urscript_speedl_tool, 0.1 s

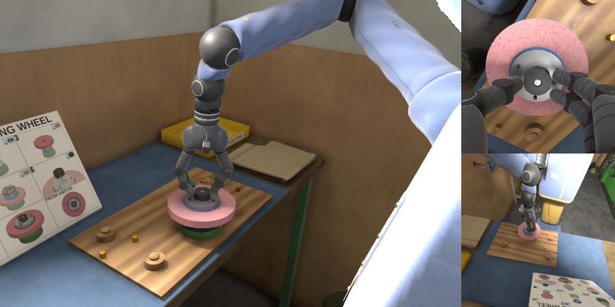R -38 491 854, -1 100 0, -100 -1 -2, 39, tips 0 -33 176, 15 29 177, -15 28 177. Base. Camera 632, 3 42 91, 100 -7 0

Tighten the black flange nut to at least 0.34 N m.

speedl(in_tool([0.000, 0.000, 0.000, 0.03, 0.04, -1.76]), a=5)
rq_move(182)
set_thumb([0.000, 0.000, 0.000])
set_index([0.000, 0.021, 0.011])
set_middle([0.000, 0.031, 0.010])
set_base([0.000, 0.000, 0.00])
